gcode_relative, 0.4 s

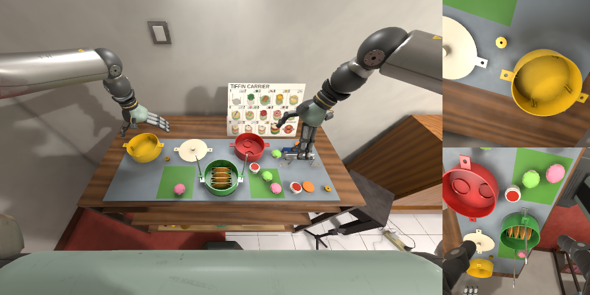R 507 -244 283, -3 38 -93, -97 -25 -6, 96, tips 0 -57 145, 23 100 131, 0 56 146, -23 102 129. L 607 340 195, 1 -2 -100, -23 97 -2, 126, tips 0 99 129, 23 -97 132, 0 -97 132, -23 -96 132. Base. Head 0 52. Camera 131 0 695, 61 0 -79, 0 -100 0

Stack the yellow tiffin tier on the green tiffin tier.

T1 G91 G1 X0.0 Y0.0 Z0.0 A0.0 B0.0 C0.0 S96.7
T2 G91 G1 X26.8 Y57.4 Z-67.6 A-1.3 B0.1 C16.7 S126.1
